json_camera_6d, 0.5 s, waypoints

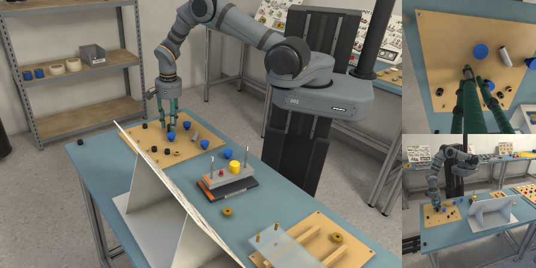R -124 -34 1255, -2 85 53, 99 9 -10, 39. Base. Camera 678, 2 -84 -54
{"arm": {"position": [-0.124, -0.034, 1.255], "rotation": [0.132, -0.526, 0.840, 0.991, 0.086, -0.102], "gripper": 0.039}, "base": [0.000, 0.000, 0.000]}

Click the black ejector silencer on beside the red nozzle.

{"arm": {"position": [-0.124, -0.029, 1.258], "rotation": [0.128, -0.530, 0.838, 0.992, 0.083, -0.099], "gripper": 0.017}, "base": [0.000, 0.000, 0.000]}
